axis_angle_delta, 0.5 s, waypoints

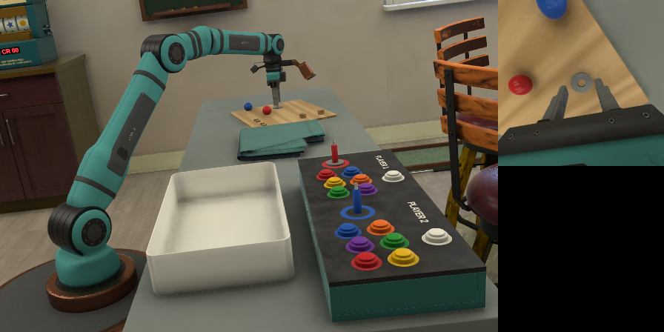R 791 634 778, -1 0 -100, 34 94 0, 48. Base. Camera 393 -1473 1238, 11 94 -32, 98 -16 -12

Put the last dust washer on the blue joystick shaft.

position: -0.1 0.0 -1.6; gripper: 4.8
